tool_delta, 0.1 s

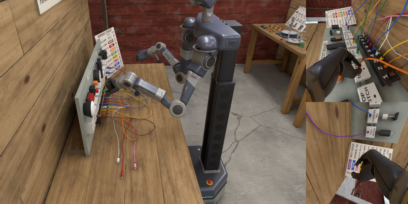R -111 762 1899, -36 64 67, -88 0 -48, 13, tips 15 27 125, 15 66 125, 6 44 74, -10 41 66, -21 40 59. L -283 731 1294, -76 64 -6, 8 0 -100, 3, tips 15 -34 125, 16 -58 126, 7 -45 63, -10 -43 56, -22 -42 51. Base. Camera 1733, 0 52 85, 100 0 0

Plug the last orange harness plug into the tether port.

R500500500500500500499t500500499i500499500m500500500r500500500l500500499 L502500502500500500497t501491498i501508497m500500500r500501500l500500500 B500500500
